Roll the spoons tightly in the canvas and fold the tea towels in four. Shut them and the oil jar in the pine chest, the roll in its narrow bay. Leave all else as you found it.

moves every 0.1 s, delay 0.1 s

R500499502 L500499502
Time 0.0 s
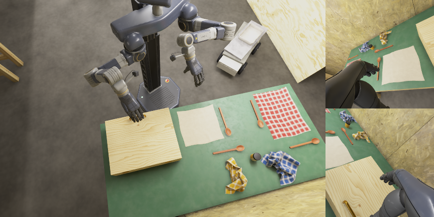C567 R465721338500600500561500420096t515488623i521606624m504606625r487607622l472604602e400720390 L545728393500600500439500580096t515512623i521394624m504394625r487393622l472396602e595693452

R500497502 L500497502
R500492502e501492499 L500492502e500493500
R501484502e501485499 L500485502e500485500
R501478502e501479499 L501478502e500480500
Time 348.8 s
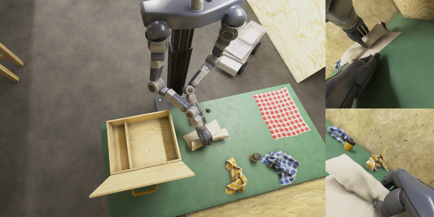C567 R578792312528591470545460420010t518534623i522562626m504558625r487556622l472559609e491756398 L560813356515594470466533588031t555397575i527356596m504346602r482355597l460377585e594760455

Re511504512 Li500501501
Re511503511 Li500502504
Re511502510
Re511502509 Li500500502
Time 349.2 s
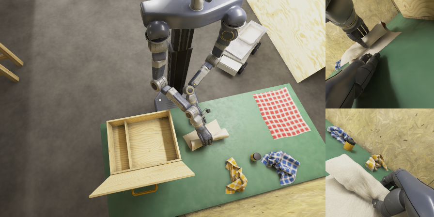C567 R578792312528591470545460420010t518534623i522562626m504558625r487556622l472559609e495758403 L560813356515594470466533588031t555397575i527356595m504346602r482355597l460377585e594760455

Re510502509
Re510502508
Re510501507
Re509500507 Li500501500m500510510
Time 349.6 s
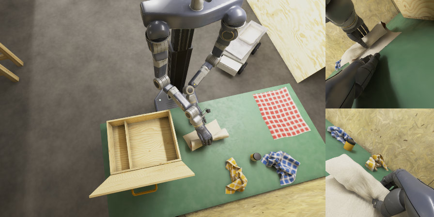C567 R578792312528591470545460420010t518534623i522562626m504558625r487556622l472559609e500759407 L560813356515594470466533588031t555397575i527356597m504346602r482355597l460377585e594760455

L502500504503501501500
R500499501499500499500 L504496506
L508492507503502502500
R500499501498500499500 L510489508503504502500m499508507
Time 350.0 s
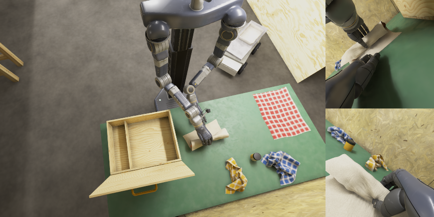C567 R578792312529591469544459420010t518534623i522562626m504558625r487556622l472559609e502759409 L561811357514595472467532589029t555397575i527357597m505349605r482355597l460377585e604760450

R500499501497500499500 L514490509502505501500m499505504
R500499502496500498500 L516492510502505501500m499500500
R499499502496500497500t499515495m500496499r500499499 L518494510501506501500m500494495
R499499502496500498500 L519496509501506501500m500493493
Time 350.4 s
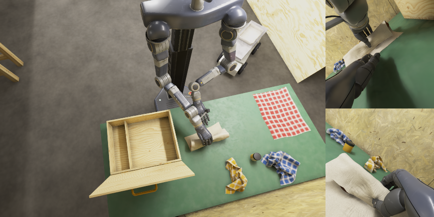C567 R578792312531588465544454422009t518535623i522561625m504558624r488555622l472559609e501759411 L568808360510596473474529592026t555397575i527357597m504355610r482355597l460377585e625755439

R499499502496501498500t499516495 L519497509501506500500m500494493
R499499502496500498500r500499500 L519497509501506500500m500496496
R499499502496500498500 L519497508501507501500
R499499502496500497500i499488496m500496498 L518497508501506501500
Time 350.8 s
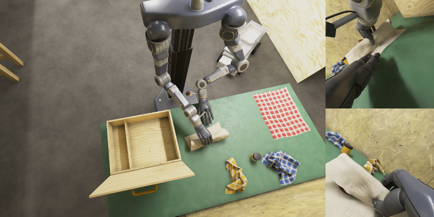C567 R578791312534585460542448425009t518535623i522561625m504557625r487555621l472559609e500760413 L576807364507596473482528594030t555397575i527357597m504347602r482355597l460377585e639746436

R499499503495500497500 L516498507500505501500
R498499502494500497500 L514499506500505501500
R499499502493500496500 L513499505501504500500
R499499502493500496500 L511499504501503500500
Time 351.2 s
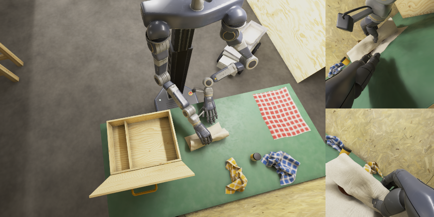C567 R578791312538580453539441430009t518535623i521561625m504557624r487554622l472558609e500760416 L583806367504596473490527596030t555397575i527357597m504347602r482355597l460377585e648739437

R499499503492500496500 L509500503500503500500
R498499503492500496500 L509501503500504500500
R499499504493500496500 L509500502500504501500
R497499503493501496500e510499509 L509500502500503501500
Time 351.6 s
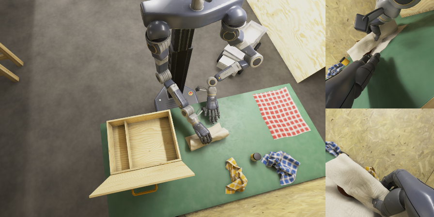C567 R578791313542573446536432436009t518535623i521561625m504557624r487554622l472558609e503760419 L587806368502596473494527596030t555397575i527357597m504347602r482355597l460377585e652736437

R498499503492500496500 L508501503501503500500
R498500503492500496500 L508501503501503500500
R497499502494501496500 L507500502500503500500
R498499502496500497500 L504500502
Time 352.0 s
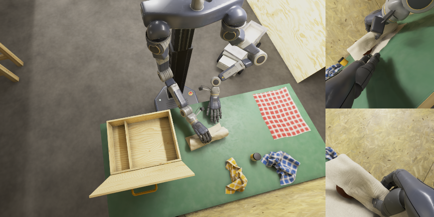C567 R577790313546564438532423444009t518535623i521561625m504557624r487554622l472558609e505760422 L591807369500597474498526597030t555397575i527357597m504347602r482355597l460377585e656731438

L502500502
R498499501499500500500
R499499501
Ri499489497
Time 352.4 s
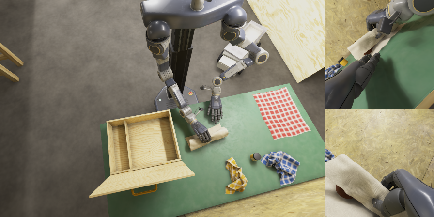C567 R577790313547560435530420447009t518535623i521561625m504557624r487554622l472558609e505760423 L593807369500597474500526597030t555397575i527357597m504347602r482355597l460377585e657730438

hold
hold
Rt499515495m501496499r500499500
Rt499514495l500499500 L498499501
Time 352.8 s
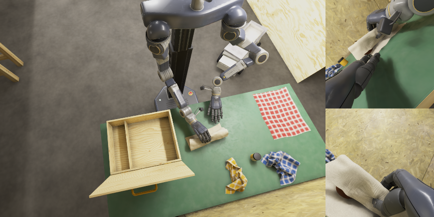C567 R577790313547560435530420447009t517534623i521560626m504557624r487554622l472558609e505760423 L593807369500597474500526597030t555397575i527357597m504347602r482355597l460377585e657730438

Rt499514496i500490497
Rt499513496
Rt499512497i500491497
Rt499508498i500494498m500498499r500499500
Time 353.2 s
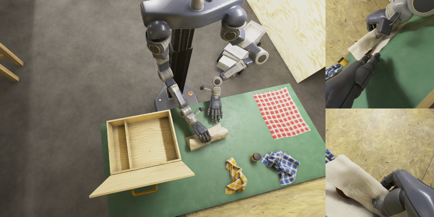C567 R577790313547560435530420447009t517534624i521560626m504557625r487554622l472558609e505760423 L592807369500597474500526597030t555397575i527357597m504347602r482355597l460377585e657730438

hold
hold
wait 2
Ri499494498 L499500500
R499500502 L499500498
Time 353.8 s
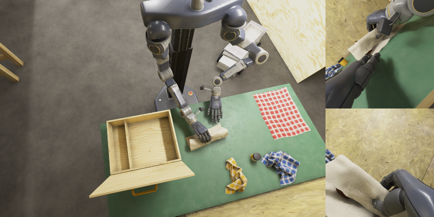C567 R577790313547560435530420447010t517533624i521560625m504557625r487554622l472558609e505760423 L592807369500597474500526597030t555397575i527357597m504347602r482355597l460377585e657730438

L498500497
R498501503501500500500t499510497 L497500496
R498501503i500493498 L497500495499499500500
R498501503501500500500 L498500495
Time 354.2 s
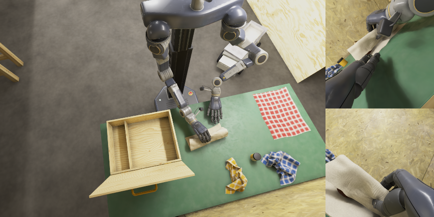C567 R577791314547561436530421447010t517533624i521560625m504557625r487554622l472558609e505760423 L592807367500597474500526597030t555397575i527357597m504347602r482355597l460377585e656731437

R498501503t500511497m500497499 L498500496
R499501503501500501500 L497500496500499500500
R499501503 L497500495
R498501503t499510497m500498499 L498500495499499500500
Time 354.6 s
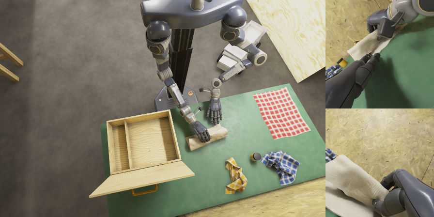C567 R576791315547562437530422446010t517533624i521560625m504557625r487554622l472558609e504760423 L591807365500596473498527596030t555397575i527357597m504347602r482355597l460377585e655732437

R498502503501500500500 L498500496
R498502503502500501500 L498500496499499500500
R498502503503500502500 L497501496500498500500
R498502503503500502500 L497501495
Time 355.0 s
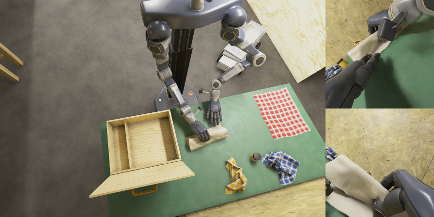C567 R576793316546564438531423444010t517533624i521560625m504557625r487554622l472558609e503760424 L590808363500596472497528596030t555397575i527357597m504347602r482355597l460377585e653734436

R498502503503500501500 L497501495500499500500
R498503504503500501500 L498500496
R499503503503500502500 L498500496500499499500
R499502503 L498500497500498500500
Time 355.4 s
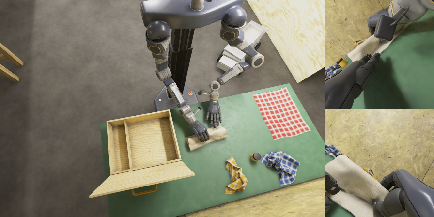C567 R575794317544568441533427440010t517533624i521560625m504557625r487554622l472558609e502760424 L590808360501596473495527596030t555397575i527357597m504347602r482355597l460377585e651735435

hold
hold
hold
R500498499502500501500 L500500499
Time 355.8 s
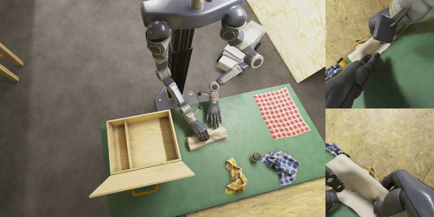C567 R575795317544569442534428440010t516533624i521560625m504557625r487554622l472558609e502760424 L589808360501596473493527596030t555397575i527357597m504347602r482355597l460377585e651736435

R501497497504500501500t499506499i500496499m500501500r500502500l500501500 L500500498499500499500
R502497497505499501500t499500500i500502500m500505501r500508500l500506500 L500500497
R502497497505499501500t499497501i500504500m500507501r500509499l500508500 L500500497
R502496497504499501500t499493500i500508499m500510500r501509499l500509500 L500499498
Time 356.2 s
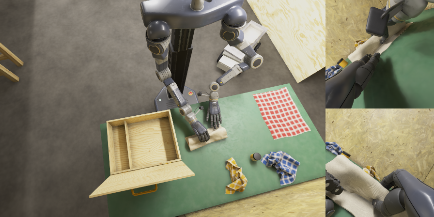C567 R576794316543572446535431437011t516533624i521560626m504558625r487556622l472560609e502760423 L589808359502596472494528596030t555397575i527357597m504347602r482355597l460377585e650736434

R502496497504499501500t499495500i500504500m500504500r500506500l500505500 L499499498
R502497497504500501500t499491500i500507500m500507500r500509500l500507500 L500499498
R501497498503500501500t500492499 L500500498
R501498498503500501500t500491499i500506500m500506500r500507500l500507500 L500499498
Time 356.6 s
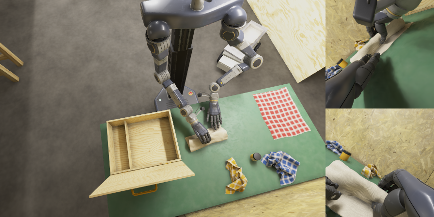C567 R577793314542576451537436432029t515524625i521568625m504568625r487568621l472570609e499760418 L590808357502596472494528596030t555397575i527357597m504347602r482355597l460377585e650736434

R501499497504500501500t500497500e489499484 L500499497
R502499497504500501500t500498501i500504500m500504500r500504500l500505500 L500499496
R501499495504501502500t500500501m500503500r500503500 L501500496500500499500
R503499496505501502500t500498500i500504500m500505500r500504500l500504500 L501500496
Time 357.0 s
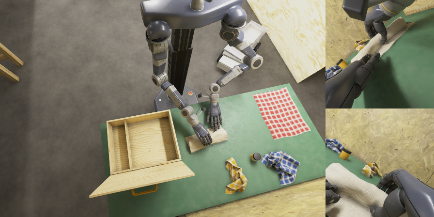C567 R577793313540580455538441429041t515518625i521574625m504574625r487574621l472577610e495760412 L590808355502596472494528596030t555397575i527357597m504347602r482355597l460377585e650736433

R502498495505501502500r500503500 L501499495
R501499495504501502500t500497500i500504500m500505500r500505500l500504500 L501499495
R501498495504501502500i500503500m500503500 L501500496
R502498496504501502500t500496500i500504500m500504500r500504500l500504500 L500499496
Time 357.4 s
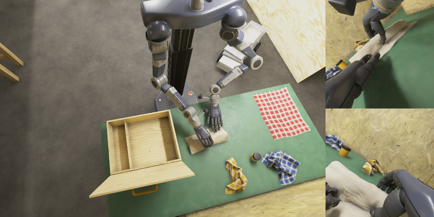C567 R578793311537584460538447424047t515515624i521577625m504578625r487578621l472580610e495759407 L591808353502596472494528596030t555397575i527357597m504347602r482355597l460377585e650736432

R502498496504501502500m500502500 L500499496
R502499497504502502500t501497500i500503500m500502500r500502500 L500500497
R501500496503503502500 L501500497e501498495
R501500496503503503500m500502500r500502500l500501500 L501499497
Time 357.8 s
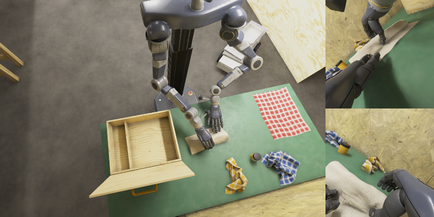C567 R579793309534587464538453420055t515511625i521581625m504581625r487582621l472584610e496758403 L591809351503596472494528596030t555397575i527357597m504347602r482355597l460377585e649736431

R501499496502503503500i500501500m500501500 L501499497
R501499497502503503500t500499500i500501500m500501500l500502500 L500499497
R501499497503503503500i500501500m500501500 L500499497
R501499497503503504500t499499500i500502500m500502500r500501500 L500499497
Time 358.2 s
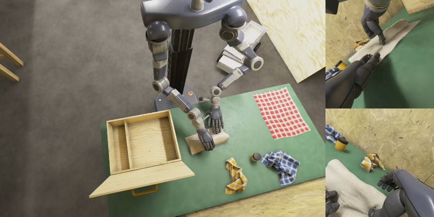C567 R580793307527590467536458416058t515510625i521583625m504583625r487584621l472586609e498757399 L592808349502596472494528596030t555397575i527357597m504347602r482355597l460377585e649736429

R501500497502503504500 L500500497
R501500497502502502500t499499499i500501500m500501500 L500500498
R500499499501501501500
hold
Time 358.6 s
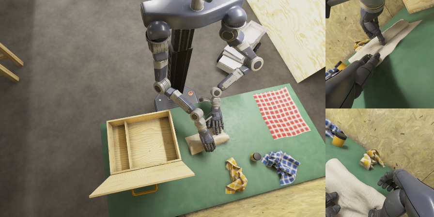C567 R580793305523592469535463414060t515509624i521584625m504584625r487584621l472587609e500756396 L592809348503596472494528596030t555397575i527357597m504347602r482355597l460377585e649736429

Rt500501500
hold
hold
hold
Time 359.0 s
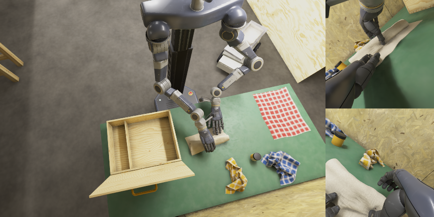C567 R580793305522593469534463414061t515509624i521584625m504584625r487584621l472587609e500755396 L592808348502596472494528596030t555397575i527357597m504347602r482355597l460377585e649736429

L499499501
R499500500502500500500 L497498504
R499501499504500501500r500501500l500501500 L494497507499499500500
R500501499505500502500 L493497508
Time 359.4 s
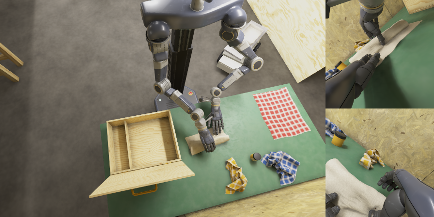C567 R580794305522593471535465413060t515509624i521584625m504584625r487584621l472587609e501755395 L591808349503596472494528596030t555397575i527357597m504347602r482355597l460377585e649737430

R500501500505499502500t500500501i500501500m500501500r500501500 L492498508499499500500
R500500500505499501500 L493498508499498500500
R499501499505500501500 L492498508
R499500499505500501500 L489498506500497500500
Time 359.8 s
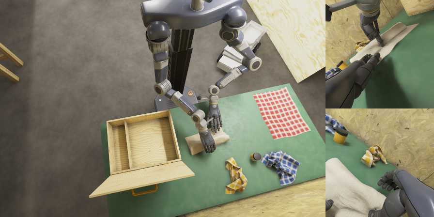C567 R580794305520595477536472411061t515509625i521585625m504585625r487585621l472588609e501754392 L589807352503596471492529595030t555397575i527357597m504347602r482355597l460377585e648738431

R500501499506500502500 L485499502499496499500
R500501499505500502500t500500499 L480499499499495499500
R500500499505500502500 L478500497499494499500e476516493
R500501499505500502500 L478500497500494499500e473516494
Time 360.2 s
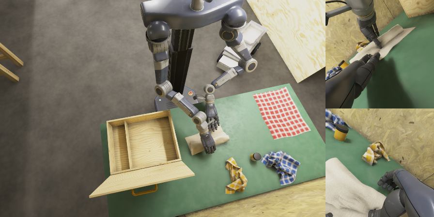C567 R580795304517598486537481409061t515509624i521585625m504585625r487585621l472588609e503751387 L581807352505595470485530594030t555397575i527357597m504347602r482355597l460377585e639745430

R500500498505500502500 L478500497500495498500e472516497
R500501499505500502500 L480501497499495498500e472515498
R500500499504500501500 L482501496499495499500
R500501500504500501500 L485501495499496500500
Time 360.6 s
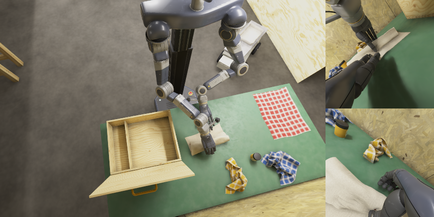C567 R580796304514599494537489408062t515508624i521585625m504585625r487585621l472588609e505749384 L573807350510595471478531593030t555397575i527357597m504347602r482355597l460377585e627751429

R500500500503500501500 L488502495500497500500
R500501499503500502500 L490503494500497500500
R500500499503500502500 L490503494499497500500
R500500500503500501500 L490503495499497500500
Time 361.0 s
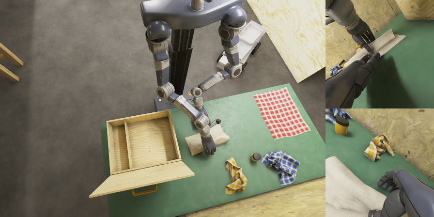C567 R580796303512599498537494407062t515508624i521585625m504585625r487585621l472588609e506747382 L568809348512595471474531592030t555397575i527357597m504347602r482355597l460377585e621754428

R500501500503500501500t500500501 L491502495500498500500
L494501497500499500500
hold
Rt501501500
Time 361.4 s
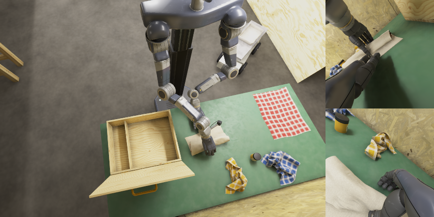C567 R580797303510599502537498407062t515508625i521585625m504585625r487585621l472588609e507746380 L564810346513595472471531591030t555397575i527357597m504347602r482355597l460377585e616754425

hold
R500499501
hold
L501499501
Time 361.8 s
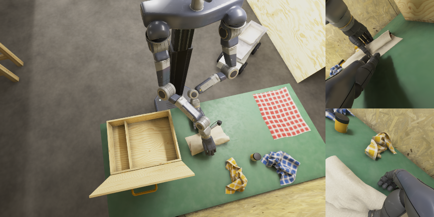C567 R581797303510599502537498407062t515508625i521585625m504585625r487585621l472588609e507746380 L565810346513595471471531591030t555397575i527357597m504347602r482355597l460377585e617754425

hold
hold
hold
L500500501
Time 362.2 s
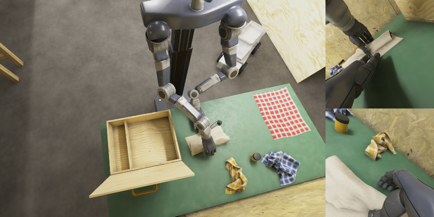C567 R581797303510599502537498407062t515508625i521585625m504585625r487585621l472588609e507746380 L565810346513595471471531591030t555397575i527357597m504347602r482355597l460377585e617754426

L500502501
hold
L499501502
L500501502
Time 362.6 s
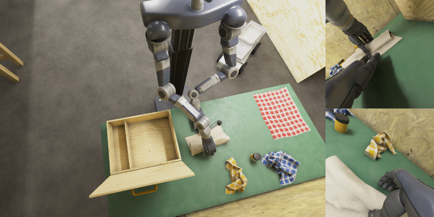C567 R581797303510599502537498407062t515508625i521585625m504585625r487585621l472588609e507746380 L565810346513595471471531591030t555397575i527357597m504347602r482355597l460377585e617754426

L500502501
hold
L500501501
L500501501
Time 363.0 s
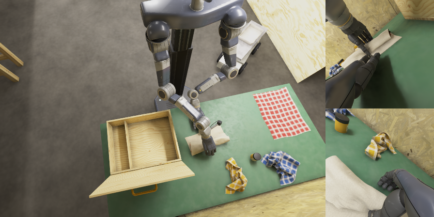C567 R581797303510599502537498407062t515508625i521585625m504585625r487585621l472588609e507746380 L565811346513595471471531591030t555397575i527357597m504347602r482355597l460377585e616754426

L500502501
hold
L500501502
L499501502
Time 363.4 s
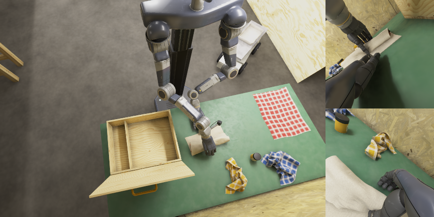C567 R581797303510599502537498407062t515508625i521585625m504585625r487585621l472588609e507746380 L565812346513595471471531591030t555397575i527357597m504347602r482355597l460377585e616754426

L499501501
L500501501
Lm501501500
hold
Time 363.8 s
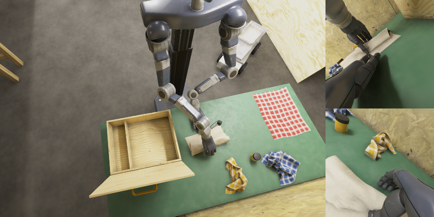C567 R581797303510599502537498407061t515508625i521585625m504585625r487585621l472588609e507746380 L565812346513595471471531590030t555397575i527357596m504346602r482355597l460377585e616755426

hold
L500501501
Li500500501m500501501
L500502502m500501502
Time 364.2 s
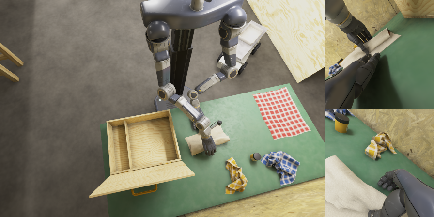C567 R581797303510599502537498407061t515508625i521585625m504585625r487585621l472588609e507746380 L565813346513595471471531590030t555397575i527356596m504346601r482355597l460377585e616755426

hold
L500502501
L500502501m500503503
L500502501i500502502
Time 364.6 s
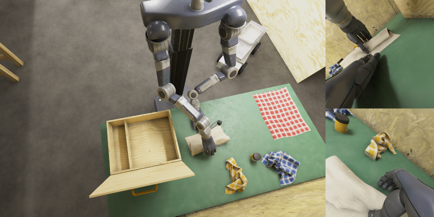C567 R581797303510599502537498407061t515508625i521585625m504585625r487585621l472588609e507746380 L565813346513595471471532590032t555397575i527355595m504345600r482355597l460377585e616755426

Li500502503m500503504
L500503501r500500501
Li500503503m500504505
Li500502502
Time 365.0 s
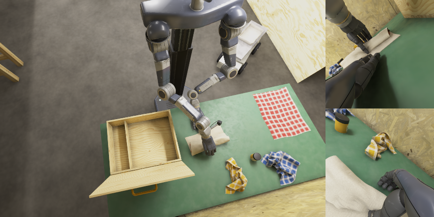C567 R581797303510599502537498407061t515509625i521585625m504585625r487585621l472588609e507746380 L565813346513594470471533590032t555397575i527355595m504345600r482354596l460377585e616755426

hold
Li500504504m500505505
Lm500505506
Lm500506506r501501501
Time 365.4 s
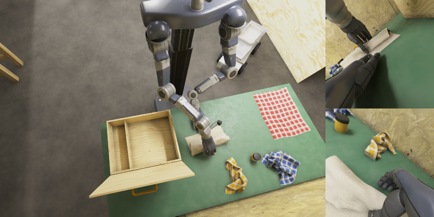C567 R581797303510599502537498407061t515509625i521585625m504585625r487585621l472588609e507746380 L565813346513594470471533590031t555397575i527356596m504345600r482355597l460377585e616755426

Rt500502500i500498500m500499500r500494500l500494500 Li500504504
R500500500t500507500i500496500m500498500 Li500504504
Rt500501500i500499500m500499500 Lm500506506r500501501
R500499500t500505500i500497500m500498500r500497500l500498499 Li500504505
R500499499t500509499i500495500m500496500r500497500l500497500 Lm500506507
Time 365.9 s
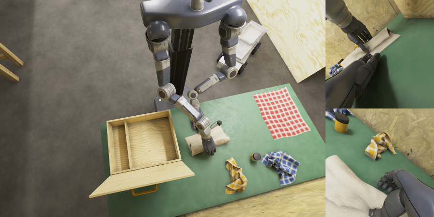C567 R581797303510599502537498407056t516512625i521582625m504584625r487580621l472582610e507746380 L565813346513594469471533590031t555397575i527356596m504346601r483355598l460377585e616755426

Rt500514498i500492499m500495499l500498500
Rt500510499m500495500r500497500l500497500 Lr500501500
R500500500t499496500i500500501r500501500l500501500
R500500499t500497501i500500501m500500501r500497500l500497500
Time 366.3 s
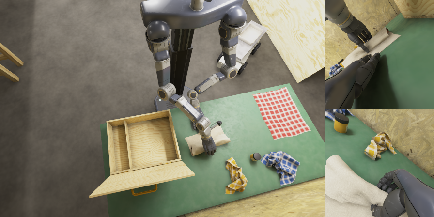C567 R581797303510599502537498407040t515522623i521576625m504579625r487577621l472579609e508745380 L565813346513594469471533590030t555397575i527357597m504346602r483356598l460377585e616755426

Rt500495501i500501501m500498500r500501500l500501500 Lr500499500
R500499500t500501501i500498500m500499500r500495500l500495500
R500499499t500506499i500496499m500497499l500496500 Lm501506507
R501499499t500501500i500499500m500498500
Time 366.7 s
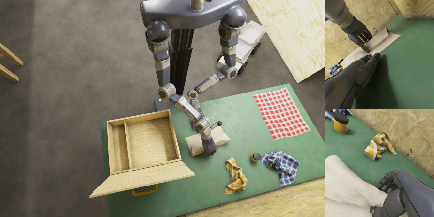C567 R581797302510599502537498407043t515518625i521576626m504577625r487574621l472576609e508745379 L565813346513594469471533590030t555397575i527357597m504346602r483355597l460377585e616755426

R501500499t500505499i500497499r500497500l500497500 Li499504504
R501500499t500508499i500495500m500497500r500497500
R500500499499500499500t501514497i500492499m500496499l500498500
R500500499t501509498i500495499r500498500l500498500 Li500503504
